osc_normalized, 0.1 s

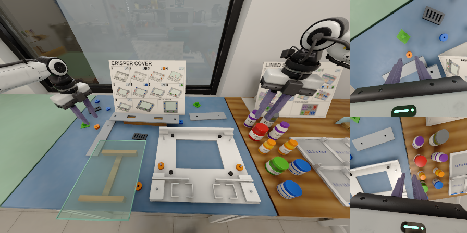R 480 -331 182, 0 0 -100, -33 -94 0, 24. L 549 435 75, 0 0 -100, 94 -33 0, 41. Base. Camera 152 2 497, 71 2 -71, 2 -100 0

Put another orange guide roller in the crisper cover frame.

[0.000, 0.000, 0.000, 0.000, 0.000, 0.000, 0.63, 0.004, 0.007, -0.013, 0.000, 0.000, 0.000, 0.37, 0.000, 0.000, 0.000]
